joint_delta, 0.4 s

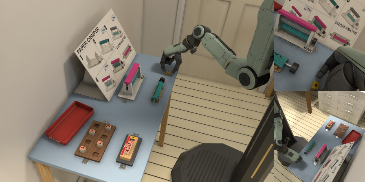R joints 31 -10 108 31 -75 -39, 458 -83 39, -3 17 -98, 99 16 0, 16, tips 19 31 149, 21 81 150, 8 52 89, -13 48 80. Torso joints 744. Camera 49 1020 992, 34 -63 -69, -87 -50 3

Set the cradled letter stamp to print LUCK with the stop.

R500499478503522488499t500500500i501499500m500500500r500500500
